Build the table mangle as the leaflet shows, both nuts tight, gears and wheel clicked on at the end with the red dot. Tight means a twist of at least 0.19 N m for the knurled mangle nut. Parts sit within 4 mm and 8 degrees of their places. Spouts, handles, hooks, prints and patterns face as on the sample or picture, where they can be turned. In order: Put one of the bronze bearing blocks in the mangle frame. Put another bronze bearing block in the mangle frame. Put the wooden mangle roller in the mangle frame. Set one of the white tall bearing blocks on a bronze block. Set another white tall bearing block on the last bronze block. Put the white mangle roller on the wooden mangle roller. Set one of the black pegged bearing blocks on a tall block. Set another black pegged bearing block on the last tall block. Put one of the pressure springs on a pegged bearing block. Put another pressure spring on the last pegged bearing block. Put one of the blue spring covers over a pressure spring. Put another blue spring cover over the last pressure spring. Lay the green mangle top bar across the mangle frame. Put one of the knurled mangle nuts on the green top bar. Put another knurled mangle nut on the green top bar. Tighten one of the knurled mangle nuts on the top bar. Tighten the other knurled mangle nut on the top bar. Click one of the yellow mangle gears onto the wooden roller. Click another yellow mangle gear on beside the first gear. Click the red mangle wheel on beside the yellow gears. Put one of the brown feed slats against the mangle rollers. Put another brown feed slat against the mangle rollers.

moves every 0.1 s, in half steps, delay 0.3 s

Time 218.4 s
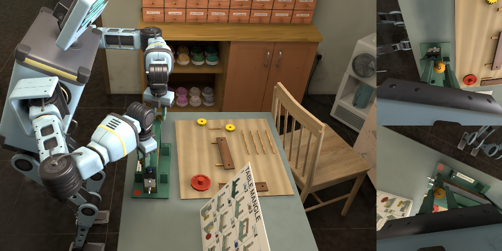C540 R476736476501600501437500578026e427688415 L485738536499600500597501475027e473689613

R500502500500592500500 L500502500500594500500
R500502500500614500500e500494500 L500502500499614498500
R500502500501618502500 L500502500499618498500
R500502500501620502500 L500502500499620498500
R500502500501618502500 L500502500497620499500
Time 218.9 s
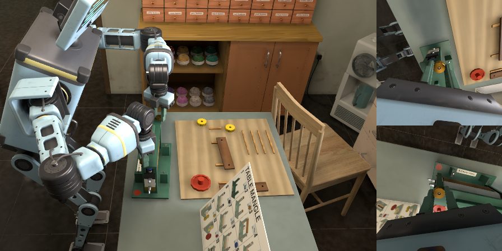C540 R476736476501600501466500594026e427689415 L485738536499600500584501445027e473689613

R500502500501618502500 L500502500497618499500
R500502500501618502500e500494500 L500502500497618499500
R500502500501618502500 L500502500497618499500
R500502500503618501500 L500502500497618499500
R500502500503620501500 L500502500498620501500
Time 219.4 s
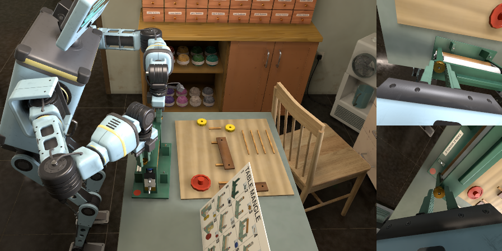C540 R476736476501600500568499573026e427688415 L485738536499600501489501401027e473689612

R500502500503618501500 L500502500498620501500
R500502500503618501500e497494499 L500502500497618502500
R500502500503618501500 L500502500497616502500
R500502500503618501500 L500502500498618501500
R500502500503618501500 L500502500499618503500
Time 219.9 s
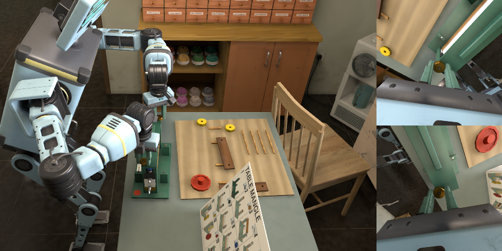C540 R475736476501600500596499473026e427688416 L485738536500600501406500465027e474690612

R500502500502618499500 L500502500499618503500
R500502500502618499500e497496499 L500502500499618503500
R500502500502618499500 L500502500499618503500
R500500500502618499500 L500502500499618503500
R500502500502618499500 L500502500499618503500
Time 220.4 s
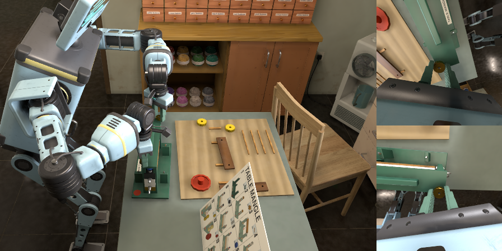C540 R475736476501600500519500402026e427688416 L485738536501600500426500567027e474690613

R500502500502618499500e497496499 L500502500501618502500
R500502500502618499500 L500502500501618502500
R500502500502618499500 L500502500501618502500
R500502500502616499500 L500502500501618502500
R500500500500610500500 L500502500500610500500
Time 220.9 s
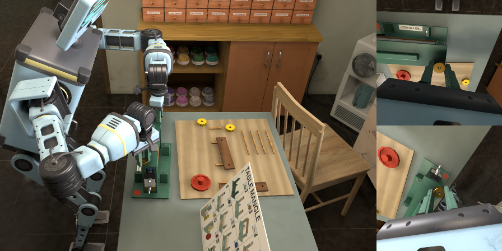C540 R475736476500600500421501438026e427687416 L485738536500600499526501596027e474690613

R500500500500570500500 L500502500500570500500
hold
hold
hold
R500500500500500500510 L500502500500500500510
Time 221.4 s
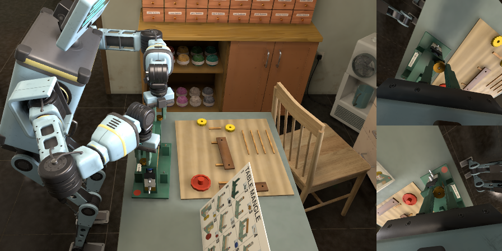C540 R475736476500600501404500528026e427687416 L485738536499600499594501534027e474691613

R500500500500500500508 L500502500500500500507
hold
hold
R500500500502474499500e497492499 L500500500500472500500
R500500500502428499500 L500500500501426502500
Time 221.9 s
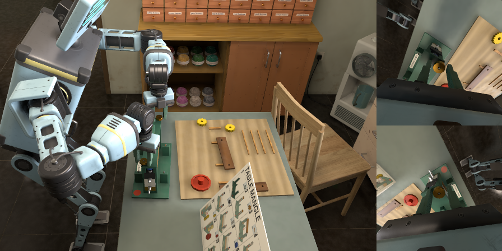C540 R475736476500600501404500530034e427687416 L485738536499600499595501532034e474691613

R500500500499394498500 L500500500501394502500
R500502500499384498500 L500500500500384500500
R500500500500382500500 L500500500502382499500
R500500500500382500500e499498498 L500500500501382502500
R500500500500382500500 L500500500500382500500
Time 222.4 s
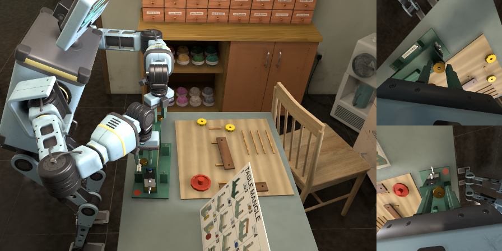C540 R475736476501600501401501484034e426687415 L485738536499600500570501572034e474691613

R500500500499382498500 L500500500500382500500
R500500500499382498500 L500500500500382500500
R500500500500384500500e499498498 L500500500500382500500
R500500500500382500500 L500500500501382502500
R500500500500382500500 L500500500501382502500
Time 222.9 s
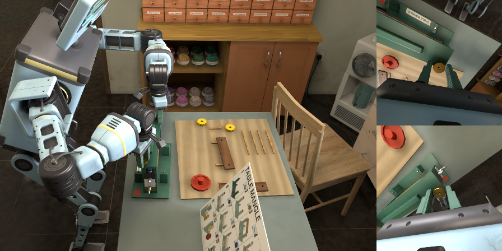C540 R475736476501600501470501405034e426687415 L485738536500600500468500595034e474691613

R500502500500382500500 L500500500500382500500
R500500500500382500500e497498499 L500500500500382500500e501492502
R500500500500384500500 L500500500500382500500
R500500500502384499500 L500500500502382499500
R500500500502382499500 L500500500503382501500
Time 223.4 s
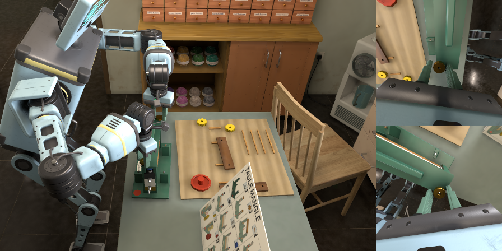C540 R475736476501600501571500430034e427688416 L485738536499600500401499514034e474691613

R500500500499382498500e500498500 L500500500501382502500
R500500500499382498500 L500500500500382500500
R500500500500382500500 L500500500500382500500
R499500498500382500500 L500500500500382500500
R500500500500382500500e499496498 L500500500500382500500
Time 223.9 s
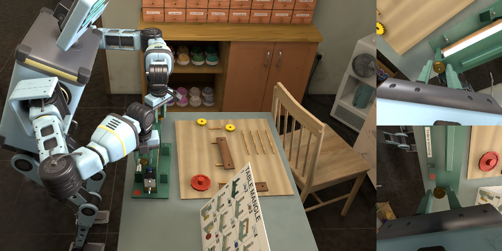C540 R475736476501600501595499530034e426688415 L485738536499600500442499418034e473689613

R500500500500382500500 L500500500501382502500
R500500500499382498500 L500500500501382502500
R500502500499382498500 L500500500503382501500
R500500500500382500500 L500500500502382499500
R500500500500408500466 L500500500500408500466
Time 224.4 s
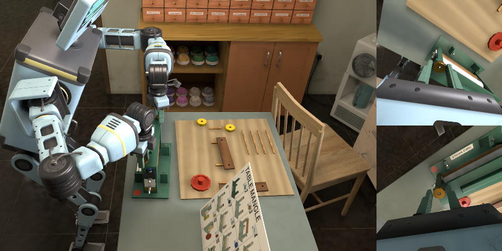C540 R475736476501600501516499599034e426688415 L485738536499600499547500412034e473689613

R500500500500456500500 L500500500500456500500
hold
hold
R500500500500526500500e500492500 L500500500500526500500
R500500500500572500500 L500500500500572500500
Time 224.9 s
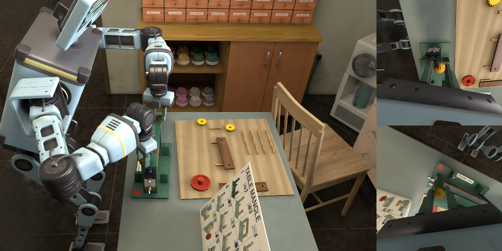C540 R475736476501600501436500577027e426689415 L485738536500600500597500477027e473688613

R500500500500606500500 L500500500500606500500
R500500500501616502500 L500500500500618500500
R500500500501618502500e500496500 L500500500500618500500
R500500500501618502500 L500500500498618501500
R500500500501618502500 L500500500498620501500
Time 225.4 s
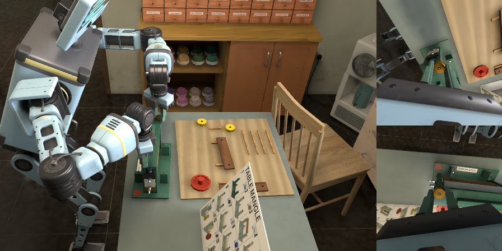C540 R475736476501600501476499597027e426688415 L485738536499600500577500437027e473689613

R500500500501618502500 L500500500498620501500
R500500500500484500500 L500500500500486500500
hold
R500500500500458500500
L500500500500486500500
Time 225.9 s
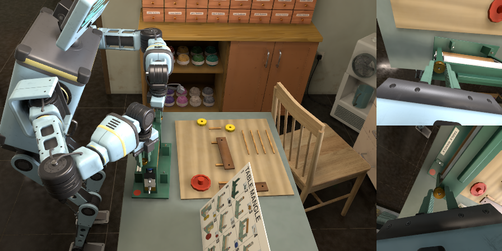C540 R475737476501600500576499566027e427688415 L485738536499600500481500402027e473689613

hold
R500500500500506500500
R500500500500546500500
R500500500500590500500e499494498
R500500500500614500500
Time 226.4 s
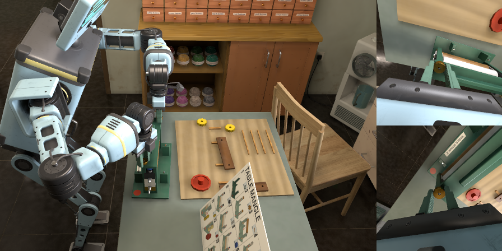C540 R475737476501600500554499584027e426689415 L485738536499600500506500400027e474689613

R500500500502618499500
R500500500502618499500
R500500500502620499500e496496498
R500500500502620499500
R500500500502618499500
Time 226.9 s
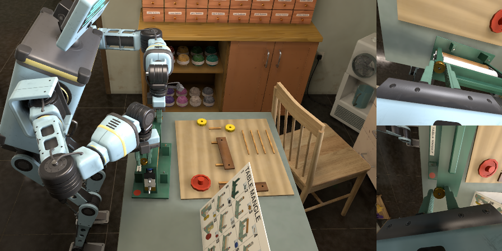C540 R475737476501600500597499522027e427688416 L485738536499600500507500400027e474689613

R500500500500470500500 L500500500500500500500
hold
hold
hold
hold
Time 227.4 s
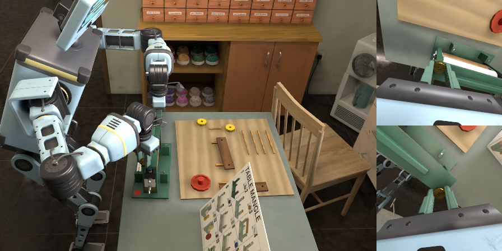C540 R476737476501600500585499447027e427688416 L485738536499600500507500400027e473689613

R500500500500518500500 L500500500500520500500
R500500500500534500500 L500500500500538500500
R500500500500530500500 L500500500500532500500
R500500500500516500500
hold
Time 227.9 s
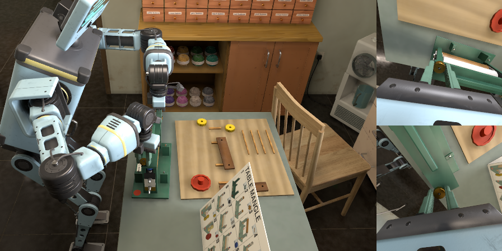C540 R475737476501600500594499467027e427689416 L485738536499600500504500400027e473689613

hold
R500500500500506500510 L500500500500506500510
hold
hold
hold
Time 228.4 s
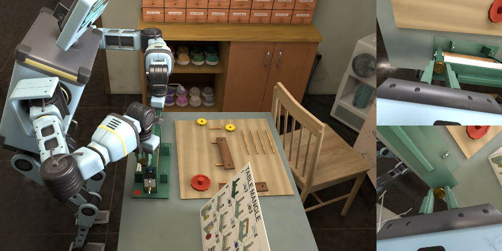C540 R476737476501600500590499456027e427689416 L485738536499600500492500400027e473689613

R500494500 L500494500
R501482502 L500482500
R511464507501504497525e510480505 L499466510500506500500
R529448517501508495500 L498454524502516499500
R554448531502514492500 L499454549503530498500
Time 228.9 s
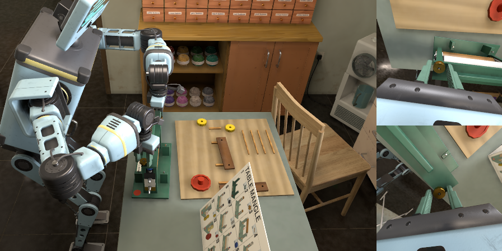C540 R475736476501600500589499454037e427689416 L485738536499600500490500401037e473689612

R575468543503522489500 L501468574505544497500
R589500551503526486500 L501476591507554496500e494466579
R593536554505526485500e565504542 L501480595508558498500e488466584
R595558552507526484500e562512544 L500480596508560498500e483478585
R598566553507528484500e560518548 L500480593510560497500e479474585
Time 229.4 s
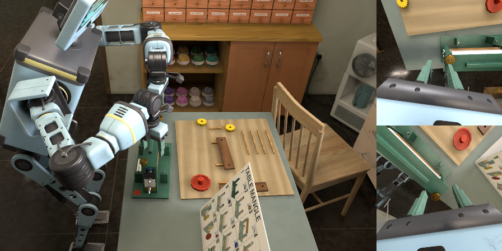C540 R486725482507600501583495445062e436684421 L485728546501600503469503405037e473684621

R589566551507526484500 L500482593510558497500e471466583
R578554544505522485500 L499480594508558498500e466478583
R559542532505516490500 L500480596511558498500e465496582
R540526523505510492500 L501480595511558498500e461500582
R521516511501506495500 L500482593512558500500e454488579
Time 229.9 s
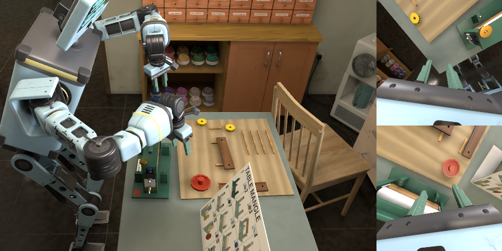C540 R512739496520598504566489426062e453687433 L485723572508599508424511436037e468675644

L499482594513558499500e445478575
R502502499 L499480594514560501500e444490574
L499482594514560501500e442502570
L501480595514558501500
L500480596517556501500
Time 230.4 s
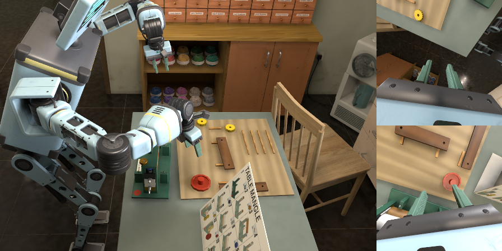C540 R521745502526596504558488419062e459690439 L485717598515598511402516486037e456672666

L500480596517558501500
L501480595517558501500
L500482593517556501500
L499482594518558503500
L499480592517556501500e431512537
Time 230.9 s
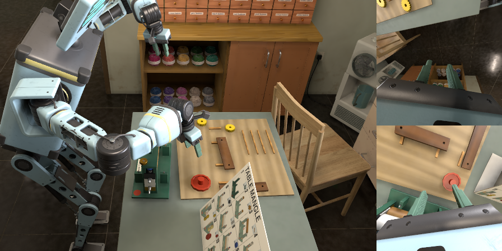C540 R521745502526596504558488419062e459690439 L485712624521597514410514541037e439675684

L501482583517550501500e439510530
L500486566514540501500e454512521
L500492542510528501500e470506511
R500500500 L500496523504516500500e483504506
L501498509
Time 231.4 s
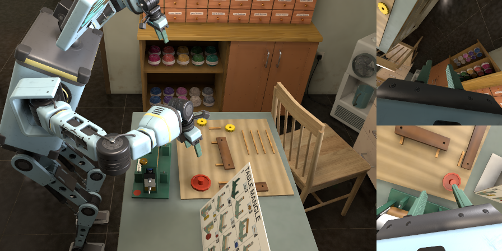C540 R521745502526596504558487420062e459690439 L486707648528595516442503581037e421679695

hold
hold
hold
hold
L502500499
hold
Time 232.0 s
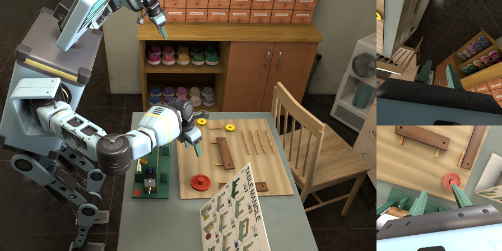C540 R521745502526596504558487419062e459690439 L486705655531594516454500589037e416680697

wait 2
B500498503
B499493512
B498486526
B497479539
B497473549
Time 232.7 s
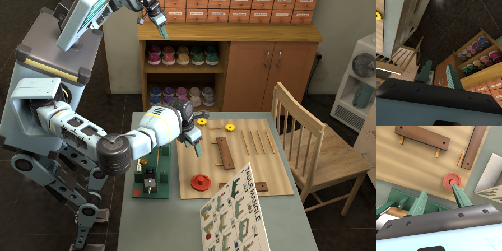C540 R521745502526596504558487420062e459690439 L486706655531594516454500589037e416680697

B496469556
B496467560
B497467560
B497469558
B497472553
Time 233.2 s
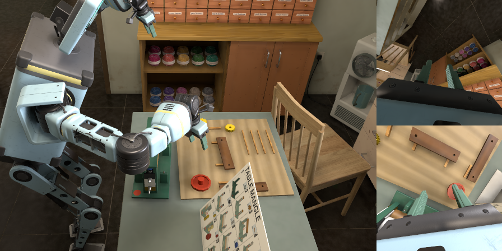C540 R527745512525596508570487429062e475690441 L469706658528594520441500581037e394680689

B497476544
B498482532
B498490519
hold
hold
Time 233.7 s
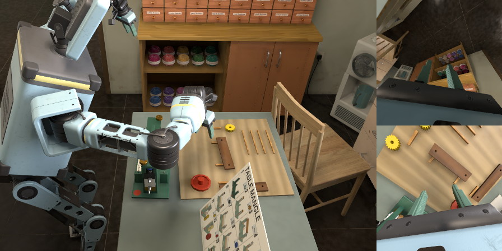C540 R532745527523596513583488445062e496690447 L445705658523594526426500567037e366680673

hold
hold
hold
hold
L500500500
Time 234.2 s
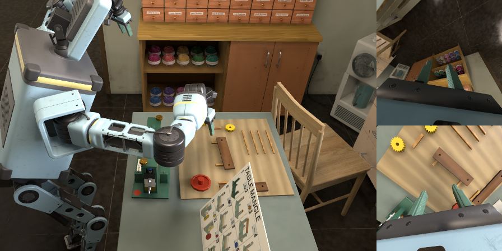C540 R532745530523596514584487448062e499690448 L441706658522594526423500564037e361680670

hold
hold
R507504508502502499500
R514506520503506498500
R528512539507512496500
R543518556510516494500
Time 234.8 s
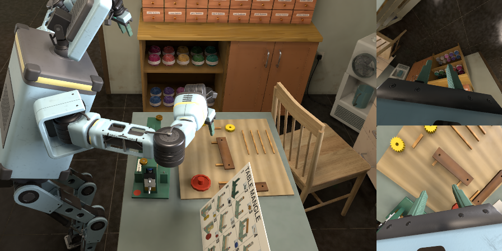C540 R533745530523596514584487448062e499690448 L442705658522594527423500564037e361680670

R556526574515522493500
R568528585516526492500
R572530592518526491500
R573530594520526490500
R568530590520526490500e497524600
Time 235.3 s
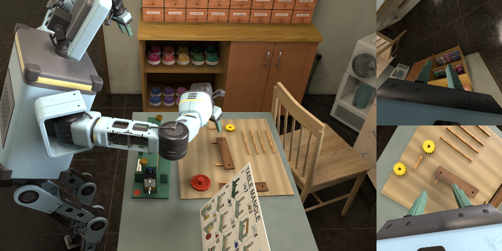C540 R544750544529594519575490435062e501694459 L442705658522594527423500564037e361680670

R564528583518524491500
R550532563515518493500
R536540544511512496500
R522540524507508496500
R510534513503504498500
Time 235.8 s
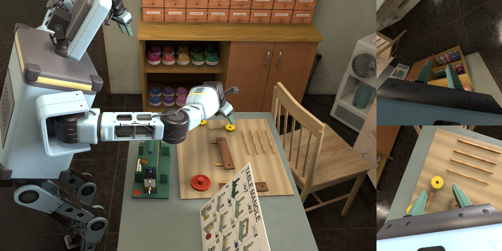C540 R561758568540588526557498418062e501701485 L442705658522594527423500564037e361680670

R504524502
R501516502
R500510500
hold
hold
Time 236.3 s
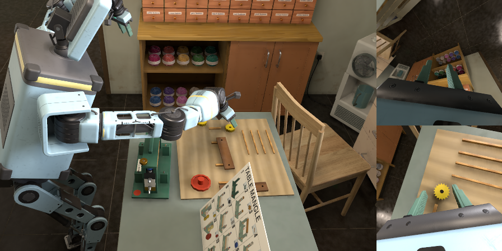C540 R565767572542586527553501415062e498707495 L442705658522594527423500564037e361680670

R503508498
R505518497500502500500
R502526496
R502528496
R502524499
R500518500
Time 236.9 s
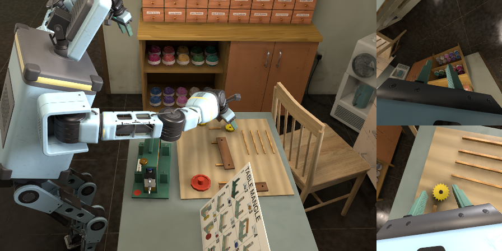C540 R566770572542586527553501415062e498709496 L442705658522594527423500564037e361680670

R500510500
hold
hold
R500500500500500500460
R500500500500500500460
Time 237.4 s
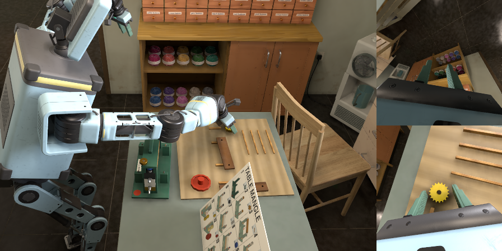C540 R566776572543586527553501415062e497712497 L442705658522594527423500564037e361680670

R500500500500500500460
R500500500500502500460
R500500500500502500490
R500500500500500500490
R500500500500498500490
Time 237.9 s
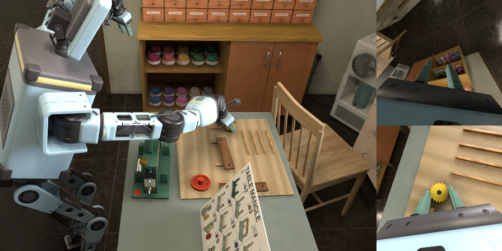C540 R566776572543586527552501415041e497712497 L442705658522594527423500564037e361680670

hold
hold
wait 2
R500488500 L504504488498498501463
R500472500501502502500 L510508473498496501500
R499446494502504503500 L518514449496490500500
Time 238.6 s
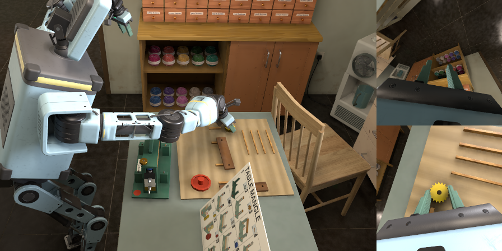C540 R566776572543586527553501415041e497712497 L442705658522594527423500564037e361680670

R491432482505506504500 L527520425491486501500
R477440453512514512500 L535524399489484502500
R463462427519524524500 L540528385488480503500
R453478402524532532500 L543532378488478503500
R443488390528536535500 L544532380488478503500
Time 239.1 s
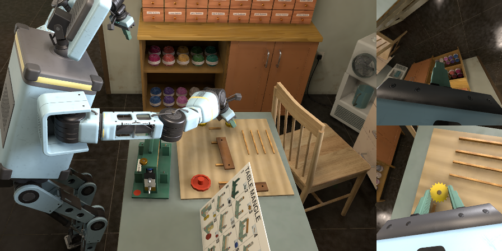C540 R565765570542586528550503414041e499706492 L445708647520595524419502559000e369679670

R438494386529538536500e483502352 L541532379488478503500e606478459
R438494386529538536500e470500357 L541530379488478503500e604478451
R441492386529538536500e457498363 L541530382488478503500e604490444
R441492386530538538500 L542532381488478503500e603500435
R441492386532538537500 L542532381489478504500e598506429
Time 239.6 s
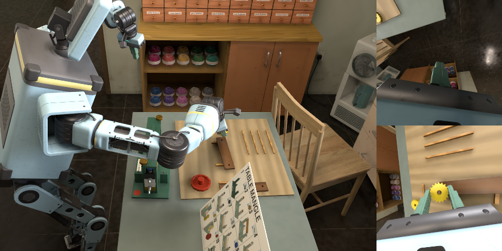C540 R552759545528588537519533407041e500705457 L456717615513598517409504542000e398675663

R442490388531538535500 L541530379489478504500e591506422
R442490388529538536500 L540530380489478504500
R443488387530538538500 L541530382489478504500
R443490387530540538500 L542532384489478504500
R443490387529540536500 L541532386490480503500
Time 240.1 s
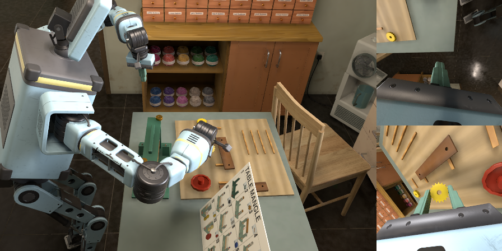C540 R537756514516583554473556421041e484703422 L467725583506599509402504521000e425674645

R436494391528538539500 L530536402492484502500
R428500396528536542500 L519538423494490501500
R416508408526534543500e407454463 L510538447
R410516417523530547500e415464472 L504534465
R407522432521526546500e428474481 L502524480
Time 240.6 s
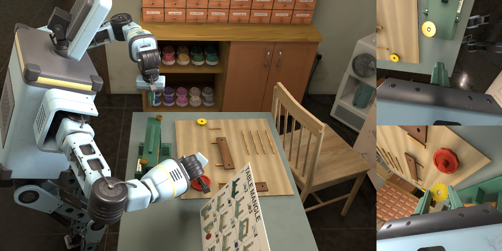C540 R521753484512571570430556455041e457692399 L477734552500600502400500502000e443680621

R411526442520522544500e447478490 L502516487
R418524454517518539500e459482494 L500510493
R430520461513514534500e467488496
R443518471510512529500e477492497 L499502498500500500500
R454520481509510523500e487496498
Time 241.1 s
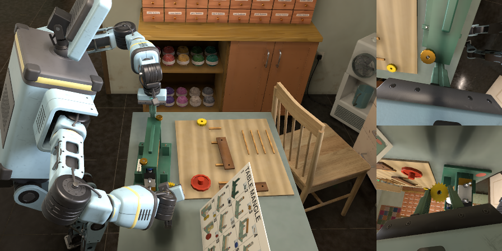C540 R497758463506558581405527487041e436683392 L478742542500600500400500500000e446684613

R465520496506506517500e497500499
R477518509504504511500
R489514516
R496510516501500502500
R500506512
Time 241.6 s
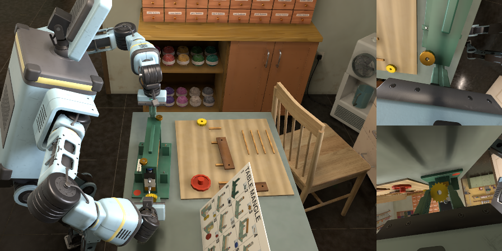C540 R483764456502551586400504500041e430681391 L478743542500600500400500500000e446685613

R500504507
hold
hold
hold
R499500503
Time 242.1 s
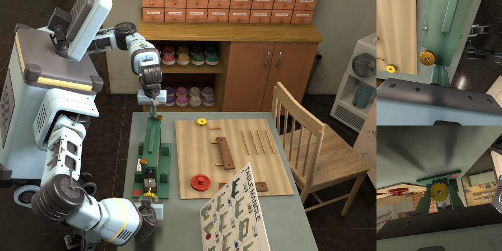C540 R481766460501550587400501500041e432682391 L478743542500600500400500500000e446685613

R500500504
R500500507
R499500510
R499500510
R499500510
R499500510
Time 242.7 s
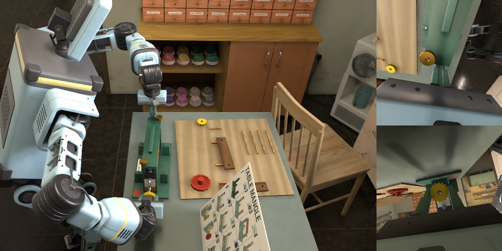C540 R481766461501550587400501500041e433682391 L478743542500600500400500500000e446685613

R500500512
R502500511
R502500511
R501500509
R499500510
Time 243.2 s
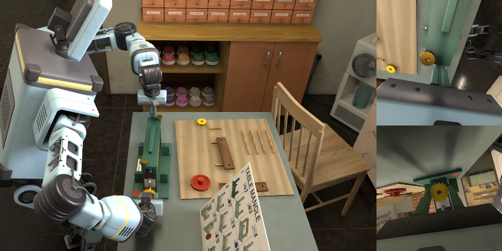C540 R481766464501550587400501500041e434682392 L478743542500600500400500500000e446685613

R499500510
R500500512
R502500511
R502500511
R499500510 L501500497
